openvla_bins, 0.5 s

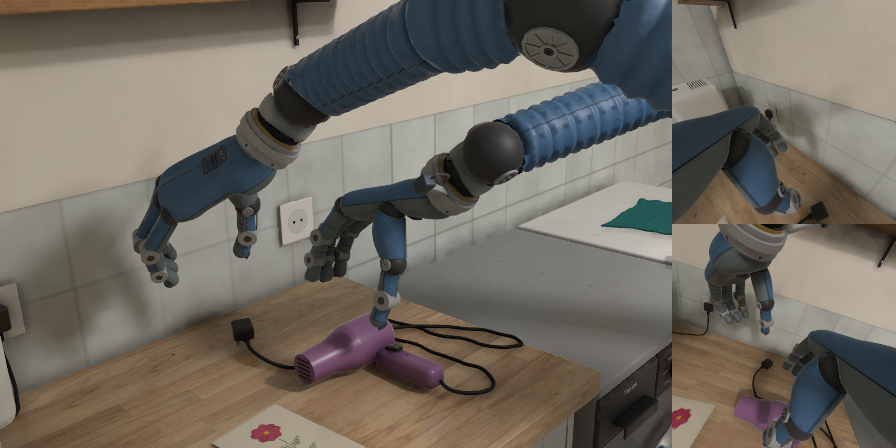R 19 101 1116, -29 92 27, -63 -40 67, 122, tips 27 1 198, 37 149 200, 7 149 200, -22 150 194. L -201 39 1106, -6 75 66, 97 -12 22, 85, tips 26 -20 198, 37 -130 200, 7 -131 200, -22 -131 194. Camera 1493, -5 -95 -31

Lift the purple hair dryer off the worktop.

128 129 128 128 128 128 203 128 128 128 128 128 128 128 128 128 128 128 128 128 129 128 128 128 128 142 128 128 128 128 128 128 128 128 128 128 128 128
